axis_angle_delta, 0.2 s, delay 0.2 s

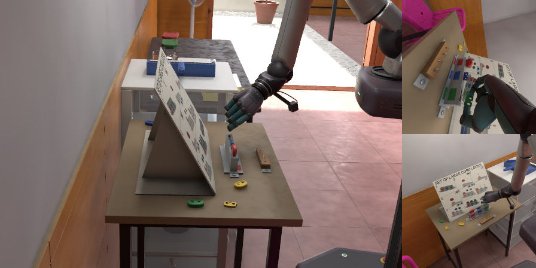R 512 160 845, 66 10 -74, 3 99 16, 14, tips 18 27 107, 18 66 108, 6 45 65, -10 42 58, -22 41 52. Base. Camera 359 1542 1373, 15 -92 -37, -98 -18 4

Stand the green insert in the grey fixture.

position: -0.3 1.2 -0.4; rotation: -0.48 -0.58 0.66 16.4; gripper: 0.0; thumb: 0.0 0.2 -0.1; index: 0.1 -0.4 -0.2; middle: 0.0 0.0 -0.1; ring: 0.0 0.1 -0.1; little: 0.1 0.0 -0.1
base: 0.0 0.0 0.0
